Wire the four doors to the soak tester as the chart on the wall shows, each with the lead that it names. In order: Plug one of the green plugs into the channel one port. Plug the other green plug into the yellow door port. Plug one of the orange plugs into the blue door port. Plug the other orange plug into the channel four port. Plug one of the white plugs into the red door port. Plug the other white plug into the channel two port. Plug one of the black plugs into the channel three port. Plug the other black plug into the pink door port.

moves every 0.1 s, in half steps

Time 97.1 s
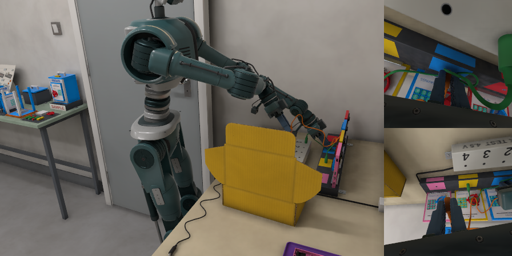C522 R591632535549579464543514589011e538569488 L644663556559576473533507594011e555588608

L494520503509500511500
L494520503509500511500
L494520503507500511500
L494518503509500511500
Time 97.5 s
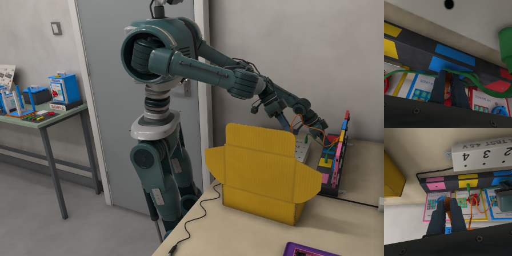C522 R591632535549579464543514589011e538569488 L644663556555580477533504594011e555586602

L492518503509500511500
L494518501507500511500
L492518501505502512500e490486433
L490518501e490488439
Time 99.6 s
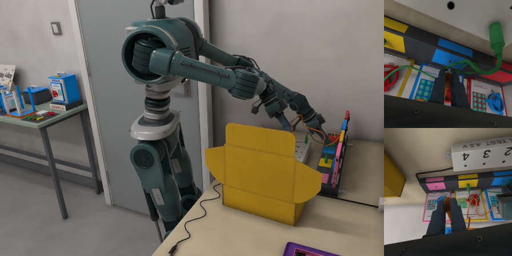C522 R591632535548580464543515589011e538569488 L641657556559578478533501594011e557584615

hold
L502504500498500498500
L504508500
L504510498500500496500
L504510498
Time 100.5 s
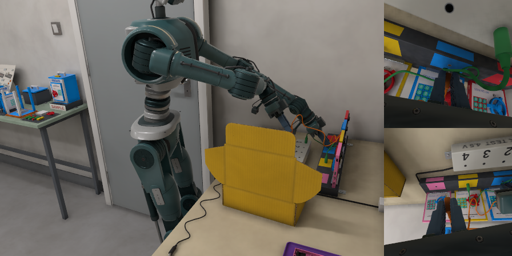C522 R591632535549580464543515589011e538569488 L642660556561576478534501594011e556585612

L500510500
L500510500
L498512500
L498512500
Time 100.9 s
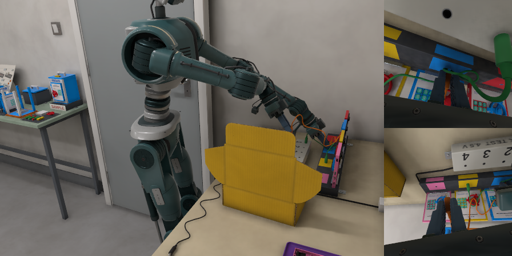C522 R591632535549580464543515589011e538569488 L642662556561576478533501594011e556586610

L498512500
L498518500
L496522500
L494524501
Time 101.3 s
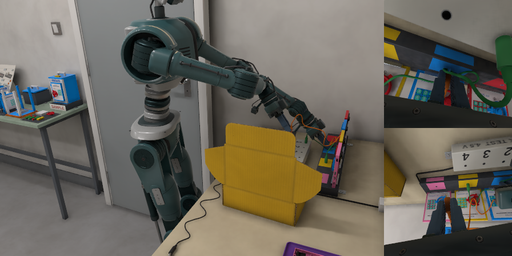C522 R591632535549579464543514589011e538569488 L642662556562575477534501594011e555587609

L492526503
hold
hold
hold
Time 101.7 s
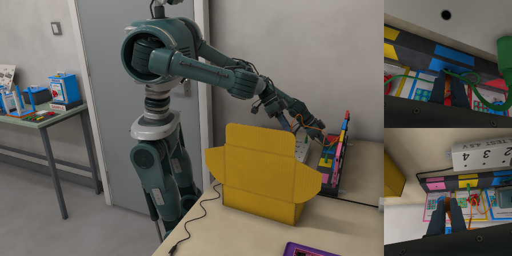C522 R591632535549579464543514589011e538569488 L643663556563574477534501594011e555587609

hold
L492524501503500510500
L494522501503500512500
L494522501503500514500
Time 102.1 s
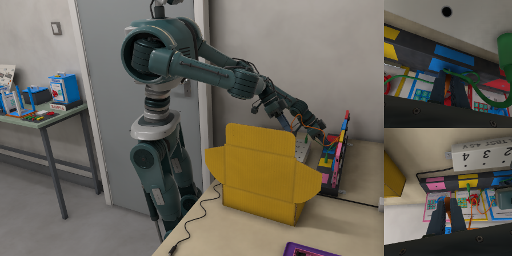C522 R591632535549579464543514589011e538569488 L643663556560576478534501594011e555587607

L494520501503500512500
L492520501503500512500
L492520501503500510500
hold
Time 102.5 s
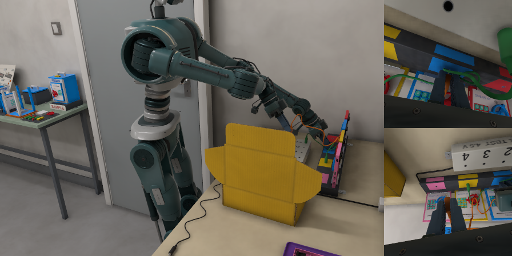C522 R591632535549579464543514589011e538569488 L643663556557579479534501594011e556586604

hold
hold
L492518501500500502500
L490518501500500498500
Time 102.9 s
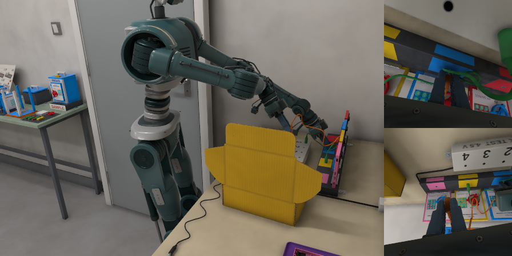C522 R591632535549579464543514589011e538569488 L643663556558579479533501594011e556586604

L490518501500500496500
L490518503498500496500
L490520503498500496500
L490520503498500496500
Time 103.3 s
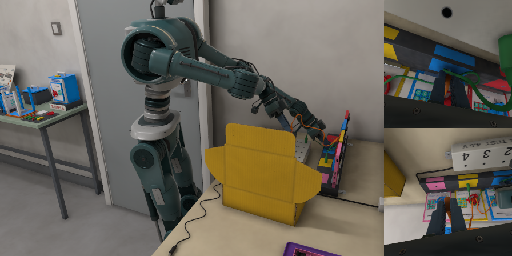C522 R591632535549579464543514589011e538569488 L643663556563575477533501594011e555587608

L490520503500500496500e497504506
L490520503500500496500e497504506
L490520503500500496500e495510507
L490520503498500498500
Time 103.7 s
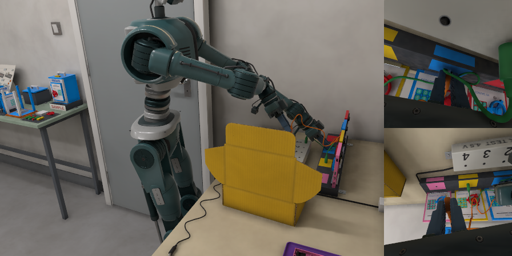C522 R591632535549579464543514589011e538569488 L643663556567570476533501594011e555588610

L490520503500500500500
hold
hold
hold
hold
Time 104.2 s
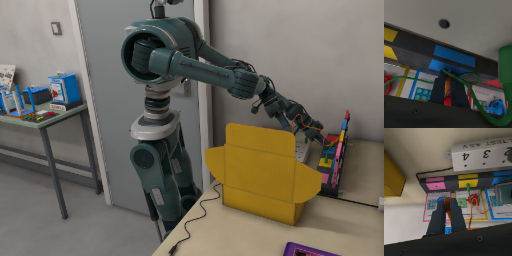C522 R591632535549579464543514589011e538569488 L643663556568569475533501594011e554588611

L492520501505500508500
L492520501507500509500
L492520501509500509500
L492520501509500507500
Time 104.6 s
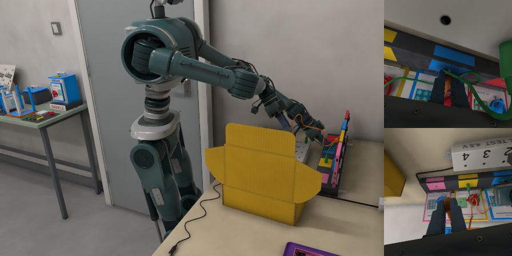C522 R591632535549579464543514589011e538569488 L643663556566572478533498594011e555587609

L492520501507500507500
L492520501507500509500
L492520501507500509500
L492518501507500507500
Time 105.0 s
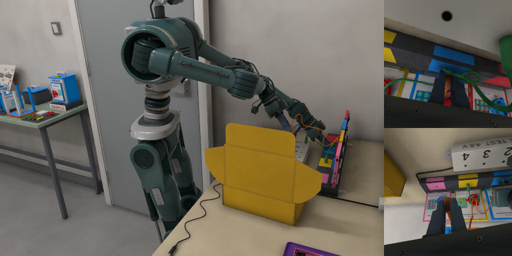C522 R591632535549579464543514589011e538569488 L643663556564574481534495594011e555586607

hold
hold
hold
L492518501499500506500
L492518503495500507500
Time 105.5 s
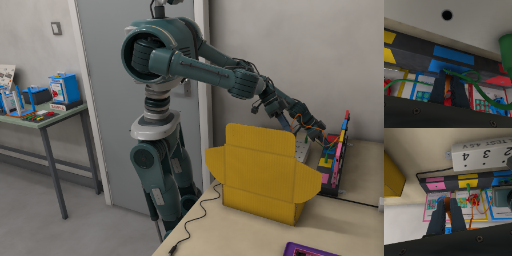C522 R591632535549579464543514589011e538569488 L643663556564575482534494594011e555586606

L492518503491500507500
L492518503491500507500
L492518503493500507500
L492518503493500507500
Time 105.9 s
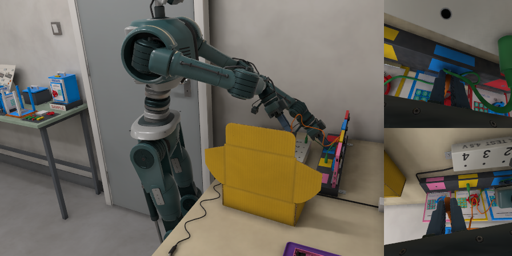C522 R591632535549579464543514589011e538569488 L643663556562575476534502594011e555586608

L492518503493500507500
L492518503493500507500
L492518503495500507500
hold
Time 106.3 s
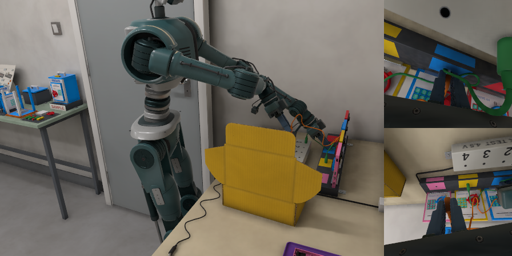C522 R591632535549579464543514589011e538569488 L643663556561574472534508594011e555587609

hold
hold
L492518503505500508500
L492518501507500509500
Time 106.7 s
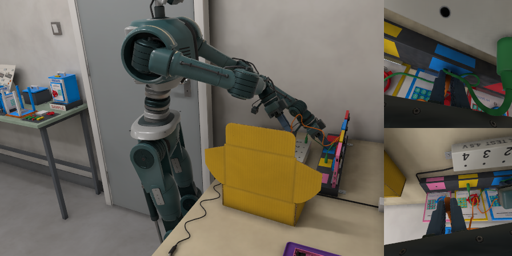C522 R591632535549579464543514589011e538569488 L643663556560575472534508594011e555587609

L492518501509500511500
L492518501509500511500
L492518501507500511500
L492518501507500511500
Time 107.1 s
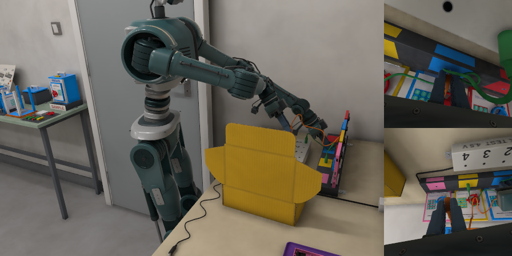C522 R591632535549579464543514589011e538569488 L643663556557579476533505594011e556585605

L492518501507500511500
L492518501507500511500
L494516499507500511500
L490518499507502511500
